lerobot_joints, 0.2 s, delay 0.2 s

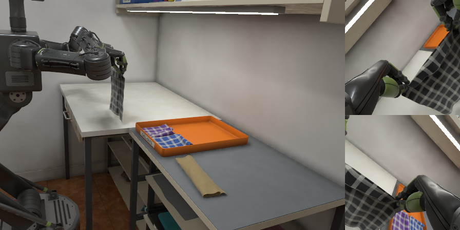R joints 88 44 -72 136 41 -98 79, 456 -120 1067, 38 -1 -92, 92 5 38, 0, tips 15 38 126, 25 48 125, 3 47 125, -10 43 56, -22 42 51. L joints 76 42 -57 134 43 -93 54, 459 102 1068, 37 1 -93, -87 34 -35, 0, tips 15 -41 125, 26 -49 125, 4 -50 126, -11 -43 56, -22 -42 51. Torso joints 385. Base. Camera 68 -1512 1318, 42 86 -30, 91 -42 7
{"right_j1.pos": 88.3, "right_j2.pos": 43.7, "right_j3.pos": -72.2, "right_j4.pos": 136.3, "right_j5.pos": 40.9, "right_j6.pos": -98.0, "right_j7.pos": 78.6, "right_grip.pos": 0, "right_thumb_x.pos": 14.8, "right_thumb_y.pos": 38.4, "right_thumb_z.pos": 125.6, "right_index_x.pos": 24.8, "right_index_y.pos": 47.7, "right_index_z.pos": 124.8, "right_middle_x.pos": 3.2, "right_middle_y.pos": 46.8, "right_middle_z.pos": 125.4, "right_ring_x.pos": -9.7, "right_ring_y.pos": 42.7, "right_ring_z.pos": 55.6, "right_little_x.pos": -21.9, "right_little_y.pos": 41.6, "right_little_z.pos": 50.6, "left_j1.pos": 76.0, "left_j2.pos": 41.7, "left_j3.pos": -57.4, "left_j4.pos": 134.0, "left_j5.pos": 42.7, "left_j6.pos": -92.6, "left_j7.pos": 54.4, "left_grip.pos": 0, "left_thumb_x.pos": 14.9, "left_thumb_y.pos": -41.1, "left_thumb_z.pos": 124.5, "left_index_x.pos": 26.0, "left_index_y.pos": -48.6, "left_index_z.pos": 125.2, "left_middle_x.pos": 4.4, "left_middle_y.pos": -49.6, "left_middle_z.pos": 125.5, "left_ring_x.pos": -10.5, "left_ring_y.pos": -43.2, "left_ring_z.pos": 55.7, "left_little_x.pos": -22.1, "left_little_y.pos": -42.1, "left_little_z.pos": 50.9, "t1.pos": 385.3, "forward.pos": 0.0, "left.pos": 0.0, "turn_left.pos": 0.0}

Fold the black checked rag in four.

{"right_j1.pos": 90.9, "right_j2.pos": 43.1, "right_j3.pos": -69.3, "right_j4.pos": 137.0, "right_j5.pos": 45.4, "right_j6.pos": -100.8, "right_j7.pos": 78.3, "right_grip.pos": 0, "right_thumb_x.pos": 17.0, "right_thumb_y.pos": 63.5, "right_thumb_z.pos": 116.0, "right_index_x.pos": 21.0, "right_index_y.pos": 38.9, "right_index_z.pos": 121.2, "right_middle_x.pos": 5.2, "right_middle_y.pos": 36.8, "right_middle_z.pos": 119.7, "right_ring_x.pos": -9.8, "right_ring_y.pos": 42.9, "right_ring_z.pos": 55.3, "right_little_x.pos": -21.6, "right_little_y.pos": 41.6, "right_little_z.pos": 50.7, "left_j1.pos": 78.8, "left_j2.pos": 40.9, "left_j3.pos": -55.1, "left_j4.pos": 134.9, "left_j5.pos": 46.5, "left_j6.pos": -95.9, "left_j7.pos": 54.9, "left_grip.pos": 1, "left_thumb_x.pos": 17.2, "left_thumb_y.pos": -61.6, "left_thumb_z.pos": 116.0, "left_index_x.pos": 20.1, "left_index_y.pos": -38.6, "left_index_z.pos": 121.0, "left_middle_x.pos": 4.9, "left_middle_y.pos": -39.6, "left_middle_z.pos": 120.3, "left_ring_x.pos": -10.8, "left_ring_y.pos": -43.5, "left_ring_z.pos": 55.5, "left_little_x.pos": -21.7, "left_little_y.pos": -42.0, "left_little_z.pos": 50.9, "t1.pos": 385.3, "forward.pos": -0.1, "left.pos": -0.1, "turn_left.pos": 0.0}
